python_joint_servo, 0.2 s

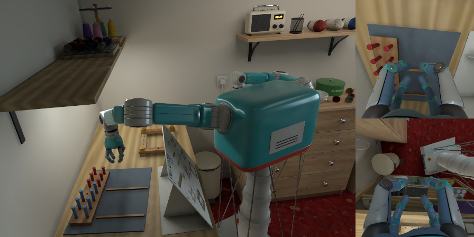R joints 73 46 -59 119 -92 99 147, 367 -136 147, -2 1 -100, -50 87 2, 40, tips 0 -27 123, 27 0 123, 0 26 123, -26 0 123. L joints 72 119 -95 102 -73 66 -72, 277 634 130, 0 1 -100, 41 -91 -1, 27, tips 0 21 123, 20 0 123, 0 -20 123, -20 0 123. Torso joints 422. Base. Camera -718 775 792, 81 -38 -44, -45 -89 -5
right.servo_j([1.270, 0.795, -1.025, 2.085, -1.609, 1.732, 2.560])
right.gripper.move(0.040)
right.move_thumb(0.000, -0.027, 0.123)
right.move_index(0.027, 0.000, 0.123)
right.move_middle(0.000, 0.026, 0.123)
right.move_ring(-0.026, 0.000, 0.123)
left.servo_j([1.259, 2.075, -1.662, 1.785, -1.276, 1.154, -1.259])
left.gripper.move(0.027)
left.move_thumb(0.000, 0.021, 0.123)
left.move_index(0.020, 0.000, 0.123)
left.move_middle(0.000, -0.020, 0.123)
left.move_ring(-0.020, 0.000, 0.123)
torso.move(0.422)
base.move(0.000, 0.000, 0.000)

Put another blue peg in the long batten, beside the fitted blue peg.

right.servo_j([1.269, 0.795, -1.026, 2.085, -1.611, 1.731, 2.559])
right.move_ring(-0.027, 0.000, 0.123)
left.servo_j([1.257, 2.100, -1.735, 1.638, -1.198, 1.138, -1.466])
left.move_index(0.021, 0.000, 0.123)
left.move_ring(-0.020, 0.000, 0.122)
base.move(0.000, 0.000, 0.001)
